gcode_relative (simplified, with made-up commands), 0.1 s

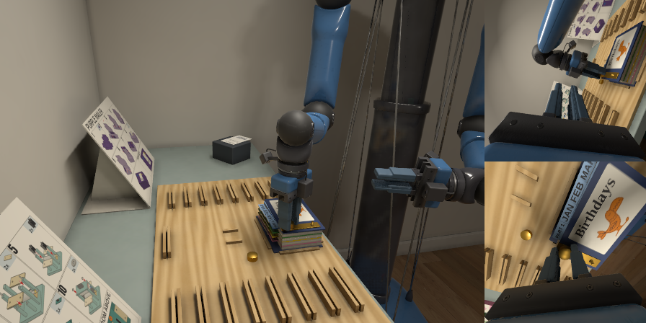R 494 -156 85, 0 0 -100, -97 22 0, 24. L 439 18 210, 41 -91 4, -10 -8 -99, 16. Base. Camera 1136 71 489, -82 -45 -36, -49 87 1

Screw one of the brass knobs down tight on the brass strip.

T1 G91 G1 X0.0 Y0.0 Z0.0 A0.0 B0.0 C-12.8 S0.1
